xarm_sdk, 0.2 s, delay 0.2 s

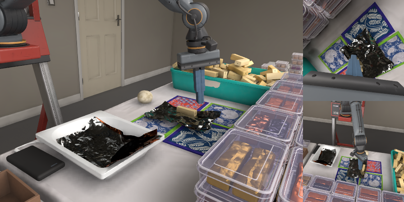R 747 265 85, 11 12 -99, -73 -67 -16, 0. Camera 1018 -476 352, -50 79 -34, 84 55 4
arm.set_servo_cartesian([746.6, 265.0, 85.0, -170.6, 0.6, -47.5])
arm.set_gripper_position(0)

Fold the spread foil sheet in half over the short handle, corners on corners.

arm.set_servo_cartesian([751.1, 263.8, 80.3, -170.7, 0.5, -48.1])
arm.set_gripper_position(2)
